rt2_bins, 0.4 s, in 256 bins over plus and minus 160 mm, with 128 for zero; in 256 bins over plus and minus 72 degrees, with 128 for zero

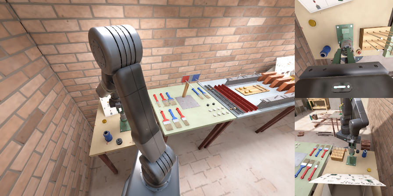R 358 305 207, 0 -1 -100, 42 -91 1, 18. Base. Camera -86 18 768, 74 14 -66, 19 -98 0

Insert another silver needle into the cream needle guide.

0 135 87 151 128 128 128 213 128 128 128
